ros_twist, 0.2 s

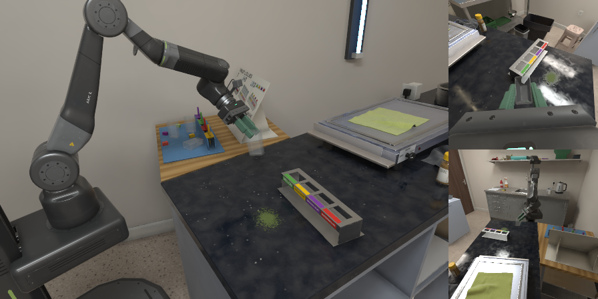R 607 -251 990, 15 -75 -64, -95 -29 12, 31. Base. Camera 4 -862 1366, 55 70 -45, 76 -64 -8

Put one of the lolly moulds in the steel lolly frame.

twist: {linear: {x: 0.024, y: -0.133, z: 0.019}, angular: {x: 0.13, y: -0.07, z: -0.66}}
gripper: {position: 0.021}
cmd_vel: {linear: {x: 0.000, y: 0.000}, angular: {z: 0.00}}
